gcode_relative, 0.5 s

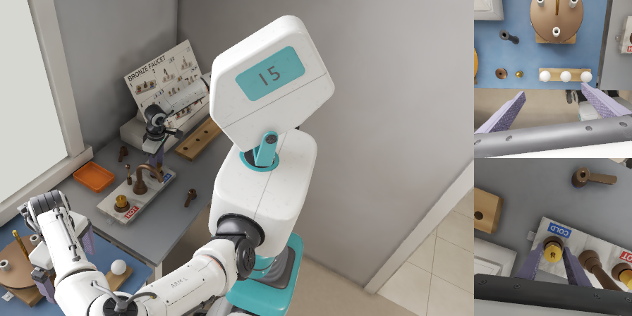R 475 -214 57, 0 0 -100, -6 100 0, 45. L 404 338 231, 0 0 -100, 0 -100 0, 128. Base. Camera -2 649 1087, 14 -71 -69, -94 -32 14

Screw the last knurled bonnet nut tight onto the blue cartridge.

T1 G91 G1 X-0.2 Y-0.3 Z0.2 A-0.1 B0.0 C58.3 S45.5
